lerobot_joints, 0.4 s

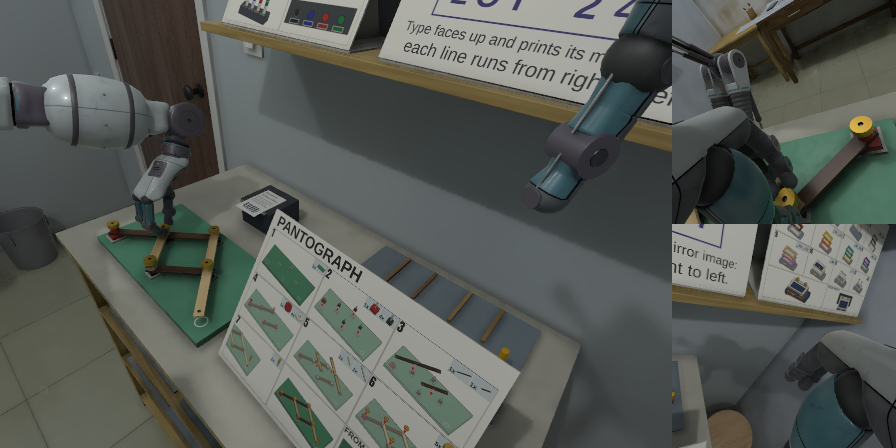R joints 149 38 -81 117 -92 115 -78, 591 -99 522, 0 -1 -100, 87 -50 0, 119, tips 21 -14 152, 30 130 154, 6 130 155. L joints 102 92 -90 89 112 -104 -144, 414 692 68, 0 0 -100, 77 64 0, 17, tips 22 -40 153, 34 -77 154, 9 -77 154. Torso joints 434. Base. Camera 334 -136 609, 48 66 -58, 83 -56 6
{"right_j1.pos": 148.6, "right_j2.pos": 38.1, "right_j3.pos": -80.8, "right_j4.pos": 116.6, "right_j5.pos": -91.7, "right_j6.pos": 115.3, "right_j7.pos": -78.1, "right_grip.pos": 100, "right_thumb_x.pos": 21.3, "right_thumb_y.pos": -13.6, "right_thumb_z.pos": 151.9, "right_index_x.pos": 29.9, "right_index_y.pos": 129.6, "right_index_z.pos": 153.6, "right_middle_x.pos": 5.8, "right_middle_y.pos": 130.3, "right_middle_z.pos": 154.5, "left_j1.pos": 102.2, "left_j2.pos": 91.8, "left_j3.pos": -90.3, "left_j4.pos": 89.0, "left_j5.pos": 112.4, "left_j6.pos": -104.3, "left_j7.pos": -143.7, "left_grip.pos": 14, "left_thumb_x.pos": 22.1, "left_thumb_y.pos": -39.9, "left_thumb_z.pos": 153.0, "left_index_x.pos": 33.9, "left_index_y.pos": -77.4, "left_index_z.pos": 153.9, "left_middle_x.pos": 8.8, "left_middle_y.pos": -76.5, "left_middle_z.pos": 153.9, "t1.pos": 434.0, "forward.pos": 0.0, "left.pos": 0.0, "turn_left.pos": 0.0}

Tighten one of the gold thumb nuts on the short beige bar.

{"right_j1.pos": 148.5, "right_j2.pos": 38.1, "right_j3.pos": -80.7, "right_j4.pos": 116.7, "right_j5.pos": -91.7, "right_j6.pos": 115.4, "right_j7.pos": -78.0, "right_grip.pos": 100, "right_thumb_x.pos": 21.2, "right_thumb_y.pos": -13.5, "right_thumb_z.pos": 151.9, "right_index_x.pos": 30.0, "right_index_y.pos": 129.5, "right_index_z.pos": 153.6, "right_middle_x.pos": 5.7, "right_middle_y.pos": 130.2, "right_middle_z.pos": 154.5, "left_j1.pos": 101.9, "left_j2.pos": 95.3, "left_j3.pos": -91.8, "left_j4.pos": 86.4, "left_j5.pos": 124.7, "left_j6.pos": -93.6, "left_j7.pos": -124.4, "left_grip.pos": 17, "left_thumb_x.pos": 22.3, "left_thumb_y.pos": -38.1, "left_thumb_z.pos": 152.9, "left_index_x.pos": 33.9, "left_index_y.pos": -78.3, "left_index_z.pos": 154.0, "left_middle_x.pos": 8.8, "left_middle_y.pos": -78.8, "left_middle_z.pos": 154.1, "t1.pos": 434.4, "forward.pos": 0.0, "left.pos": -0.1, "turn_left.pos": 0.0}
